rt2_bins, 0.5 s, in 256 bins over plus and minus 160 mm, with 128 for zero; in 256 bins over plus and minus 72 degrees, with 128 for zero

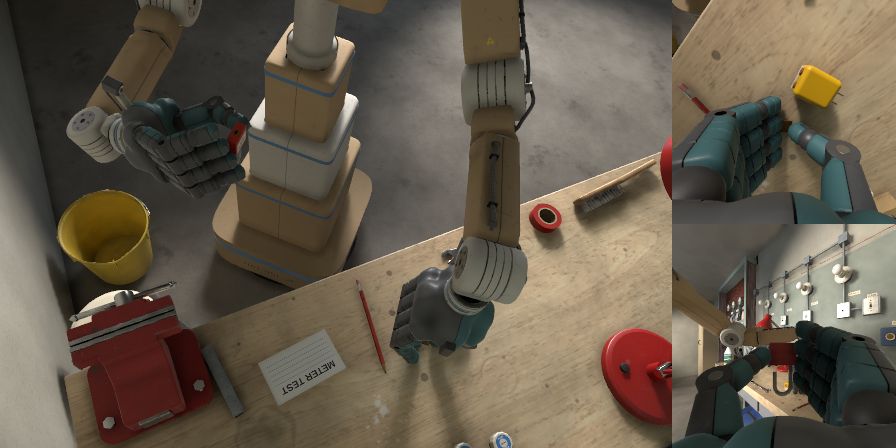R 514 43 1140, -3 91 40, 100 4 -1, 33, tips 0 -33 180, 43 26 183, 14 26 183, -14 26 183, -43 26 183. L 597 449 927, 1 0 -100, -8 100 0, 9, tips 0 20 180, 43 -14 184, 14 -14 184, -14 -14 184, -43 -14 184. Camera 916 290 1707, -51 -7 -86, -34 93 13

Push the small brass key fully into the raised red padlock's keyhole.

0 128 128 128 128 128 128 225 128 128 128 128 128 128 128 128 128 128 128 128 128 128 128 128 128 128 128 128 128 255 128 124 128 128 131 128 128 131 128 128 131 128 128 131 128
